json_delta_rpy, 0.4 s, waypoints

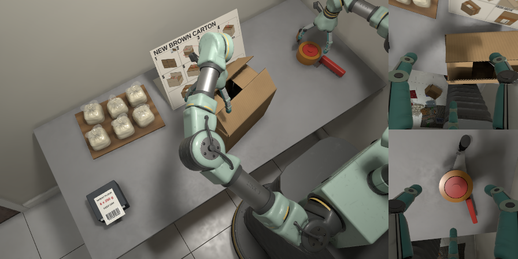R 578 -489 149, 0 0 -100, -69 -72 0, 130, tips 0 -73 147, 63 37 147, -63 37 147. L 544 150 355, 0 1 -100, 60 -80 -1, 142, tips 0 82 147, 71 -41 146, -71 -41 147. Base. Camera 155 504 1252, 32 -24 -92, -59 -81 0

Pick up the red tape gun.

{"right": {"position": {"x": 7.3, "y": -6.6, "z": -121.7}, "rotation": {"roll": -0.2, "pitch": -0.1, "yaw": 5.2}, "grip": 0.92, "thumb": {"thumb_x": 0.0, "thumb_y": -0.4, "thumb_z": 0.0}, "index": {"index_x": 0.3, "index_y": 0.1, "index_z": -0.1}, "middle": {"middle_x": -0.3, "middle_y": 0.1, "middle_z": -0.1}}, "left": {"position": {"x": 0.2, "y": -0.1, "z": -0.2}, "rotation": {"roll": 0.1, "pitch": 0.0, "yaw": 0.0}, "thumb": {"thumb_x": 0.0, "thumb_y": 0.3, "thumb_z": -0.1}, "index": {"index_x": 0.1, "index_y": 0.0, "index_z": -0.1}, "middle": {"middle_x": -0.2, "middle_y": -0.6, "middle_z": 0.1}}, "base": {"forward": -0.1, "left": 0.1, "turn_left": 0.0}}
